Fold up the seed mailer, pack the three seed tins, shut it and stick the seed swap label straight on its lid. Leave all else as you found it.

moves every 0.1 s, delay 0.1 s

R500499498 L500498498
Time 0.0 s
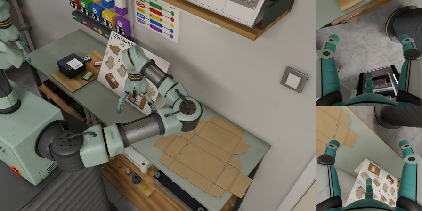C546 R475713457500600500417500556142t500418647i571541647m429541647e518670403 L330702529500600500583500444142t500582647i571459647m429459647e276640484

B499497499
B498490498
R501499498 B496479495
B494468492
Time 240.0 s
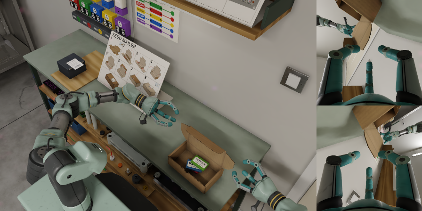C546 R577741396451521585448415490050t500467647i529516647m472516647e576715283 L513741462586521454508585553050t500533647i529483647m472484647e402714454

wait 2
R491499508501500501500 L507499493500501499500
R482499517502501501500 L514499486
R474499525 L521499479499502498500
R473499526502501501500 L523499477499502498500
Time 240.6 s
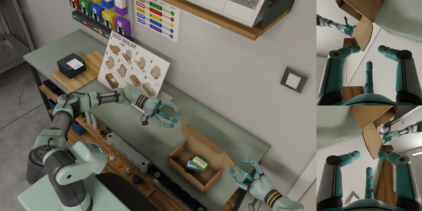C546 R574742399451520585448415490050t500467647i529516647m472516647e576716284 L515741460586520453509585552050t500533647i529483647m472484647e403715454

R480498519502501501500 L523499477499502498500
L522499478499502498500
R495498503 L516498483
hold
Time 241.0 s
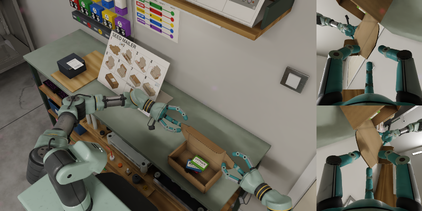C546 R569741405452517586449415489050t500467647i529516647m472516647e576719288 L523741453585518451512585551050t500533647i529483647m472484647e408717454

hold
Rt500504500i496498500m504498500 Lt500495500i495503500m504502500
Rt500505500i495498500
Rt500505500i495497500m504498500 Lt500494500i495503500m504502500
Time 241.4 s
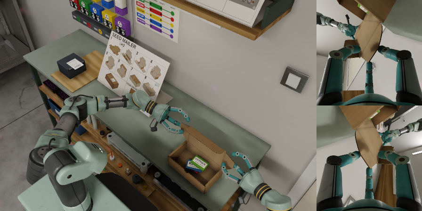C546 R568741405452517586449415489044t500470647i526515647m474515647e576719288 L524741451585517450512585551043t500529647i526485647m474485647e410717454

Rt500505500i495497500m504497500 Lt500494500i495503500m504502500
Rt500505500i495497500m504497500 Lt500494500i495503500m504502500
Rt500505500i495497500m504497500 Lt500494500i495503500m504502500
Rt500505500i495497500m504498500 Lt500494500i495503500m504502500
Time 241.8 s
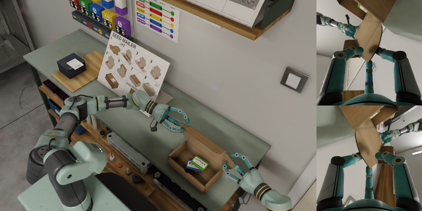C546 R568741405452517586449415489032t500476647i520512647m478512647e576719288 L524741451585517450512585551030t500522647i520488647m479487647e410717454

Rt500505500i495497500m504498500 Lt500495500i495503500m504503500
Rt500505500i495497500m505498500 Lt500494500i495503500m504503500
Rt500505500i495497500m504498500 Lt500495500i494503499m504503500
Rt500505500i495497500m504497500 Lt500494500i494503499m504502500
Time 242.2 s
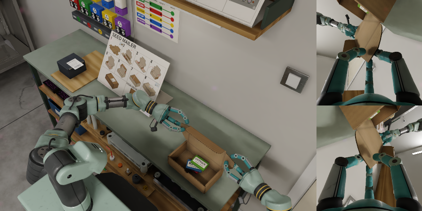C546 R568741405452517586449415489020t500483647i515508647m483510647e576719288 L524741451585517450512585551017t500515647i514492647m483491647e410717454

Rt500505500i495497500m504497500 Lt500494500i495503500m505502500
Rt500505500i495497500m505497500 Lt500494500i496503500m505502500
Rt500505500i495497500m505498500 Lt500494500i500500499m505503500
Rt500505500i495497500m505498500 Lt500494499i500500499m505503500
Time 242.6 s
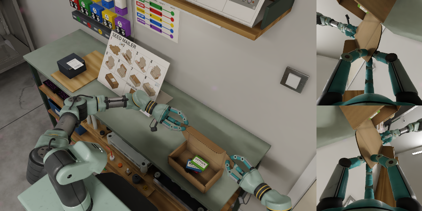C546 R568741405452517586449415489008t500488647i510506648m488507647e576719288 L524741451585517450512585551007t500509648i511493647m488493647e410717454

Rt500506500i499499499m505497500 Lm505503500
Rt500507499m505497499 Lm505503500
R499498500t500507496i489493494m508496495 Lm505503499
Rt500517488i474485482m520488484 Lt500492496i492505496m508505495
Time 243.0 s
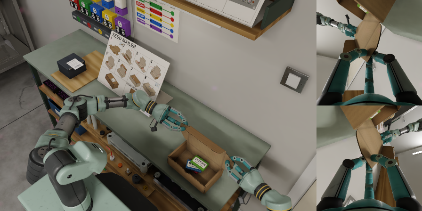C546 R568741405452517586449415489003t500492648i510506648m493504647e576719288 L524741451585517450512585551003t500507648i512493647m493495648e410717454

Rt500526480i463479468m530483471 Lt500481488i478513485m521513483
Rt500529478i462478463m532482468 Lt500471479i467519471m532519469
Lt500470477i466520468m533520466
Rt500527480m531483470
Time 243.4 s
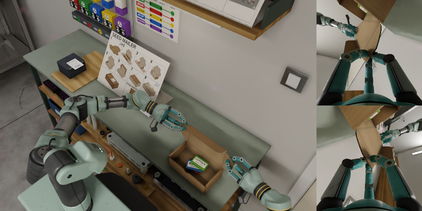C546 R568741405452517586449415488000t500494645i508505647m495502644e576719288 L524741451585517450513585551000t500504646i509494645m495496646e410717454

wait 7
R500499498500501500500 L498499500500499500500
R498499497502506501500 L496499497499494499500
R495499495503511501500 L493499494499488497500
R492499494505516502500 L491499491498483495500
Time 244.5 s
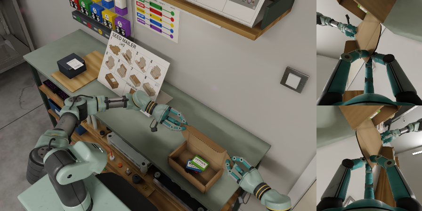C546 R568742405454516587449415489000t500494645i508505647m495502644e575720286 L524741451586517452511585551000t500504646i509494645m495496646e407718453

R491499493505518502500 L490499489498481494500
R491499495506519502500 L492499489498480493500
R491500496507519502500 L494499490498480493500
R491500498508519502500 L496500490498479492500i468520470
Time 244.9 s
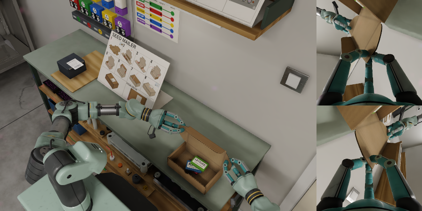C546 R566741404471511595449414494000t500494645i508505647m495502644e572725278 L522741448595510471506586551000t500504646i509494645m495496646e397724450

R491500498509519502500 L496500490498479492500
R490500498509520502500 L497500490498479491500
R490499499509520501500 L497499490499480492500i467520470
R489499500507521501500 L498499490499480493500
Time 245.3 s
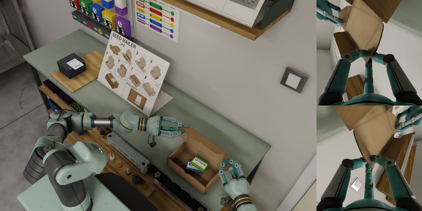C546 R564742403492502600449414498000t500494645i508505647m495502644e565736274 L521742446600502493502586550000t500504646i509494645m495496646e392736443

R488499501506523500500 L499499490500481495500
R487499502504524500500 L500499490500482496500
R487499503504523500500 L501499489500482497500
R490498502503517501500 L501499489500482497500
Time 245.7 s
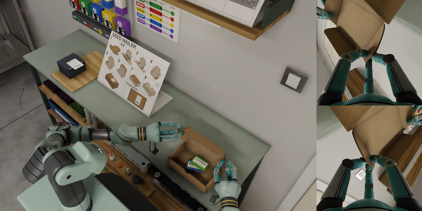C546 R562742403516497599449414506000t500494645i508504647m495502644e557748276 L520742444599497513496586550000t500504646i509494645m495496646e392745436

R493498502502510501500 L502499489500482497500
R493498502501509500500 L503499488500482498500
R492497504501512500500 L504498488500482499500
R489498505501515500500 L504498487500481499500
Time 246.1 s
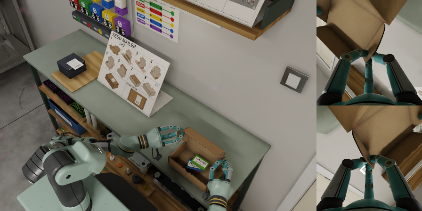C546 R561742403530496595451414512000t500494645i508504647m495502644e552754279 L520742442594495533487586549000t500504646i509494645m495496646e396755428

R488498507501517500500 L505498487500481499500
R486498508501518500500 L507499486500480499500
R485498510501519500500e459531539 L509499486500479499500
R485498512501517500500e462527539 L511499486500482499500i467519469
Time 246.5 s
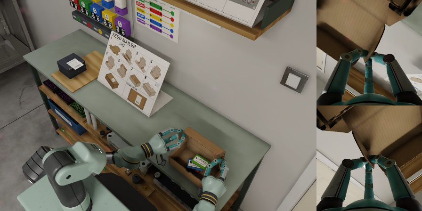C546 R559742404546495589453414520000t500494645i508504647m494502644e544761285 L521742440586495550479586546000t500504646i509494645m495496645e403763420

R486498512501513500500 L512498487500486500500
R488498510 L510498490
R490498508501502501500 L508499491
L506499492500501499500
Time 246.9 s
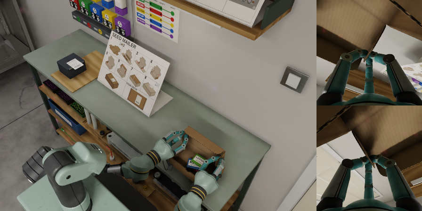C546 R557742406561495579457414528000t500493645i508505647m494501644e534768295 L523742438575495566470586541000t500504646i509494646m494497646e414770407

R492498505
hold
hold
R489501502501496500500 L502502490
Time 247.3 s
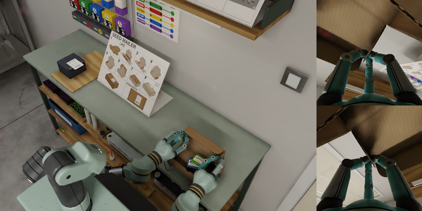C546 R557742407563495578458414529000t500493645i509504648m494501644e532769296 L523742438574495567469586540000t500504646i509494646m494497646e415771406

R485505499501495500500 L499505486499505500500
R482508496501494501500 L496508483
R481508494501494501500 L495509482
R481510494 L495511482500505499500
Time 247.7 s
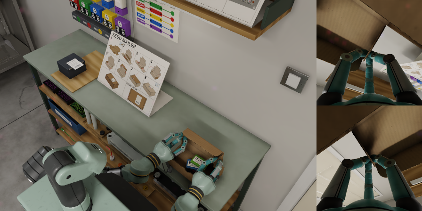C546 R555744404561495579457414528000t500493646i509504648m494500644e531770293 L521743436574495567469586540000t500504646i510495646m494497646e412772404

R482512494 L496512483
R484514495500495501500 L495514484500505500500i466520468
R486515495 L495514485499505500500
R488516494500495501500 L495515487
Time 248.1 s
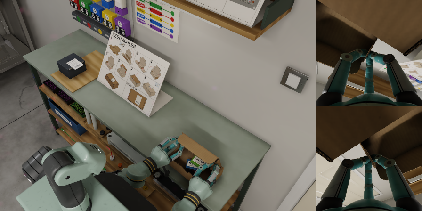C546 R552746402560494579456414527000t500493645i509504648m494500644e529770290 L518746433575494566471586542000t500504646i510494646m494497646e409772402

R490517493500495501500 L494516489499505500500
R493517493500495501500 L494517491499505501500
R494517493 L494516493
R496513496 L496512495499504501500
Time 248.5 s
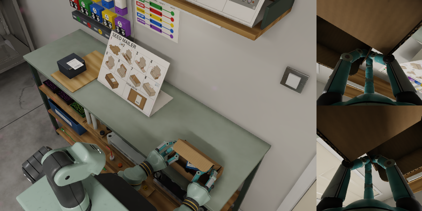C546 R550751398558494581456414525000t500494645i508504647m494501644e528771284 L515751431577494563472586542000t500504646i509495646m494497646e402773401

hold
hold
R498503501499498501500
hold
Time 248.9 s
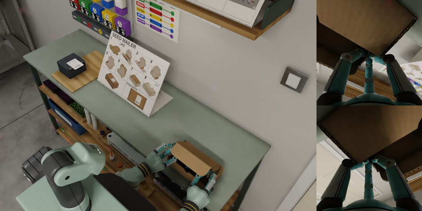C546 R550753398557494582455414524000t500494645i508505647m494501644e527771282 L514753431578494563473586542000t500504646i510495646m494496646e400773401

hold
hold
R497504502e504498501 L502503496
R497505501 L502504496t500472479i467518469m532519468
R497506501 Lt500481486i475514479m524514478
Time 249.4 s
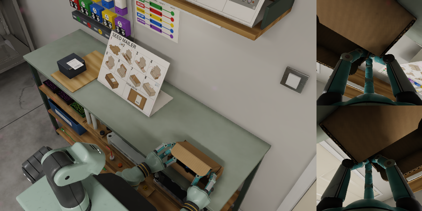C546 R550753397557494582455414524000t500494645i508505647m494501644e528770282 L514753431578494562473586542000t500504646i510495646m494496646e400773401

L502501496t500501496i492504494m505503494
Lt500515500i506496500m490495500
Lt500515501i509494501m488493502
L501498498t500514503i509493502
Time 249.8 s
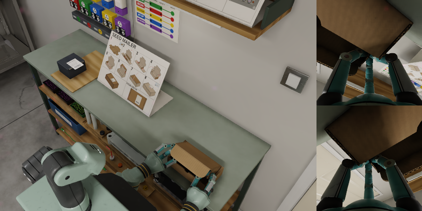C546 R549754397557494582456414525000t500494645i508505647m494501644e528770281 L514754430578495562473587542003t500509644i510495645m493497644e400773400

L499499498t500510502i505496501m493495502e500498504
L493499491i501499501m498498501e494500499
L485499484t500505501i500501500e487501493
Ri463477463 L478498477e482503486
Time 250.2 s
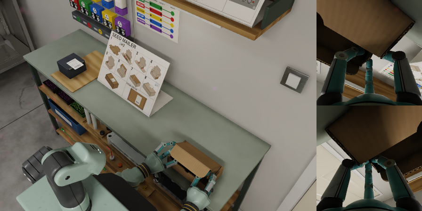C546 R549754397557494582456414525000t500494645i508505647m494501644e528770281 L513754429579495562473586542028t500524647i518489647m482489647e399772400

Rm531484471 L476496476t500506500i504498500m495498500e479502485
L476495485t500514499i511493500m489494500e479499492
L478494497t500515499m489494500e479495501
L479494507502502501500t500507500
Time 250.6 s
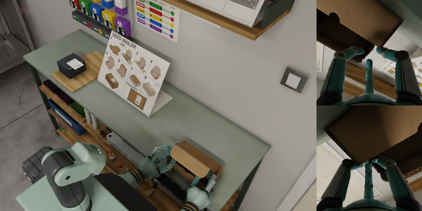C546 R549754397557494582456414524000t500494645i508505647m494501644e528770281 L506753422579495561473586542044t500534647i524486647m476486647e392772397

R497501502 L479493511503506502500t500498500
L479492513506511505500t500495500
L480491514508516507500
L483487514510519509500
